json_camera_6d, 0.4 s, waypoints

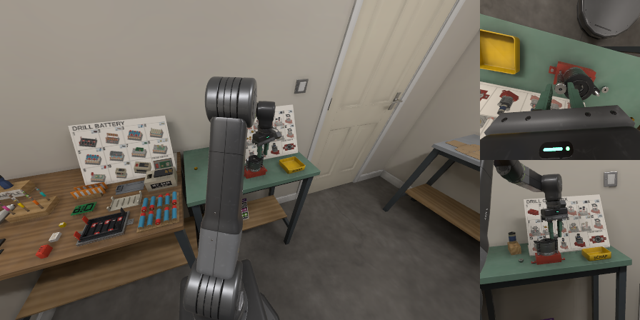R 114 -31 817, 0 81 59, -80 35 -48, 30. Base. Camera 1427, 0 -80 -59
{"arm": {"position": [0.114, -0.031, 0.817], "rotation": [0.594, 0.476, -0.648, -0.805, 0.353, -0.478], "gripper": 0.030}, "base": [0.000, 0.000, 0.000]}

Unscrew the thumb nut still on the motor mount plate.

{"arm": {"position": [0.114, -0.031, 0.817], "rotation": [0.322, 0.559, -0.764, -0.947, 0.190, -0.260], "gripper": 0.000}, "base": [0.000, 0.000, 0.000]}
